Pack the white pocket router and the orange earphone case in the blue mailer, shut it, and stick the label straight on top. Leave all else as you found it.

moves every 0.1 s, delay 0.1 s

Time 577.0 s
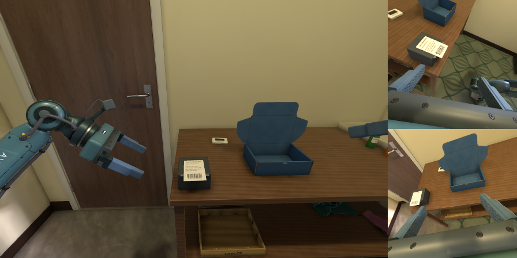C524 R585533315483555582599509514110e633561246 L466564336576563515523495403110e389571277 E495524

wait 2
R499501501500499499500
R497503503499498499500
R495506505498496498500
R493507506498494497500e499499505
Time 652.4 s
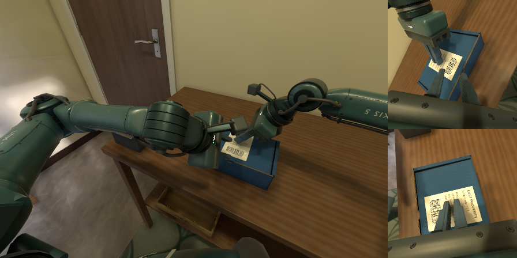C539 R532586339453584528546496589008e611535270 L521574322557569544490559420034e419551322 E518539

R500505500 L483491514487488496500
R500502500 L481491515487488496506
R500498500 L480491517487488496500
R499494498 L478491518487488496505
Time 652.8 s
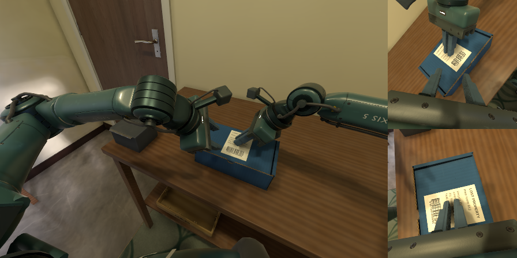C539 R532587339453584528546496589008e611535270 L513570328554574540508542410045e411550319 E518539

R493491488 L476492519487488496500
R487494477 L474492520487488497500e477492487
R489501479 L472491521488488497500e477492486
R493507487 L471491521488488496500
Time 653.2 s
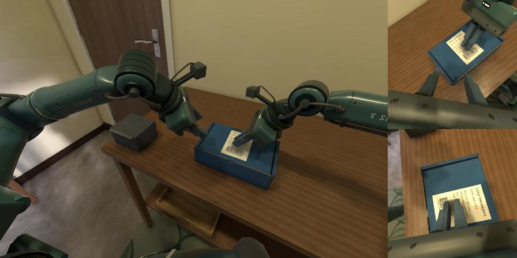C539 R529585333453584528546496589008e613533268 L503566336552579534527523406050e402547313 E518539

R497509495 L471492521488489496500
R499508499 L471492520488489496500
R500505500 L475494517490491497500
L481496513493494498500
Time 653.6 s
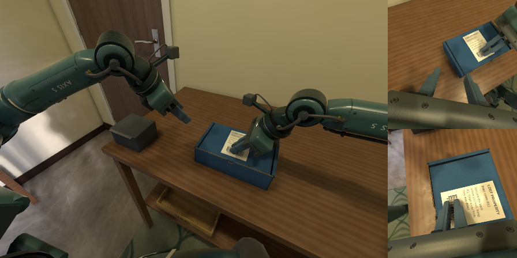C539 R528588331453584528546496589009e613534268 L490563344551581528543505410050e395546308 E518539

L490498507496497500500
L497500502499499500500
hold
hold
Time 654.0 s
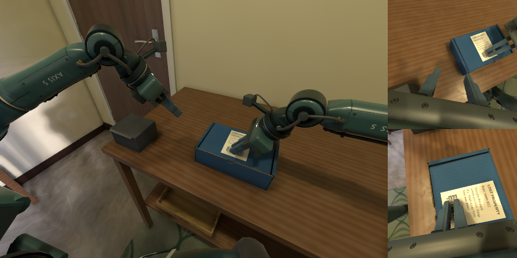C539 R528588330453584528546496589008e613534268 L487562347551582526546500411050e394546307 E518539

R500490500
R501479500500501500507
R502475501500506500500
R504480500500512501510
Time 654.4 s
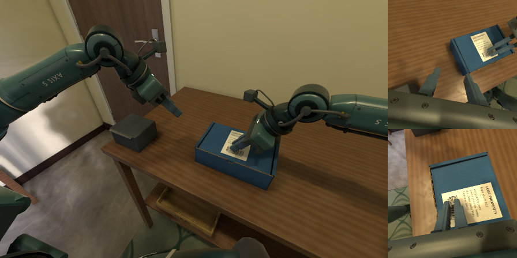C539 R528582330453584528547496588015e613531267 L487562347551582527546500411050e394546307 E518539

R508484498500516501500
R513487494500517501507
R517488490500517501500
R521489487501518501508e512486479
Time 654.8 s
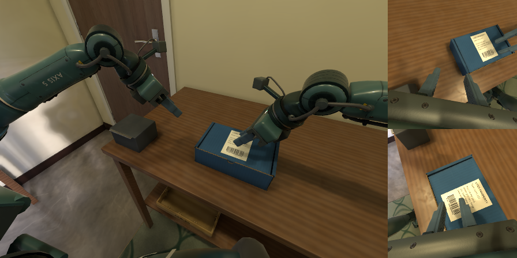C539 R532576329460583538566497575030e616525262 L487562347551582527546500411050e394546307 E518539

R525490483500518501500e513486475
R528490480500518501507e515491472
R531490478500518501500
R533489476500518501505
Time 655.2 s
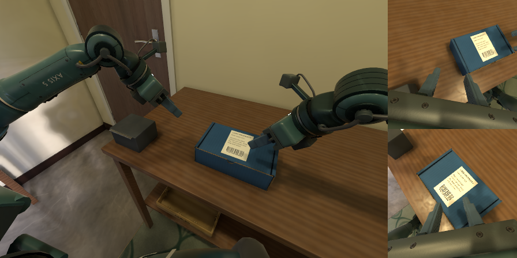C539 R545571320472582549585498552045e623521250 L487562347551582527546500411050e394546307 E518539

R536489474500517501500 L500500500
R537488474500517501500
R538488475499517501500
R537488477499517501500
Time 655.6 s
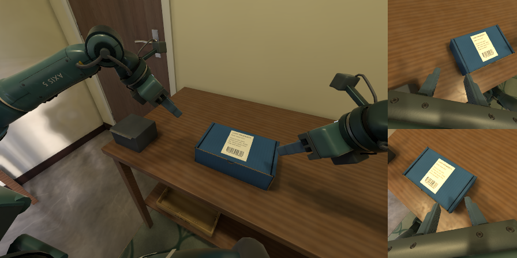C539 R561566309484582555596500528051e630523233 L487562347551582527546500411050e394546307 E518539

R531490481499513500500e507503467
R523492487500509500500
R512496493500505500500
R504499498
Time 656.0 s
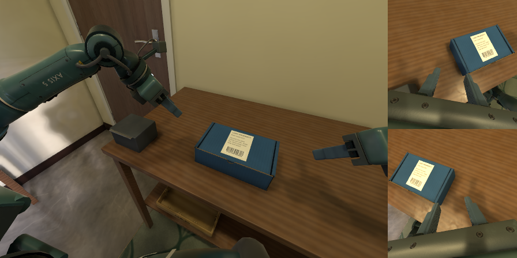C539 R571562304492582557599500514051e632525222 L487562347551582527546500411050e394546307 E518539

hold
hold
hold
hold
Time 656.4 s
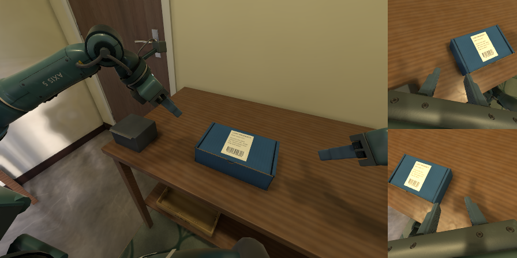C539 R571562304492582557599500514051e632525222 L487562347551582527546500411050e394546307 E518539

hold
hold
hold
hold
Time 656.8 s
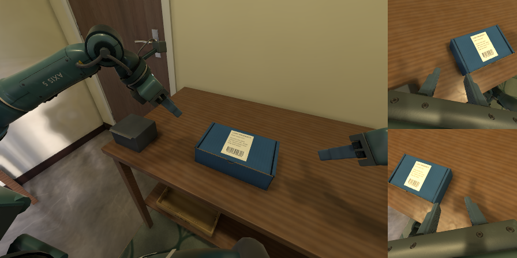C539 R571562304492582557599500514051e632525222 L487562347551582527546500411050e394546307 E518539

done
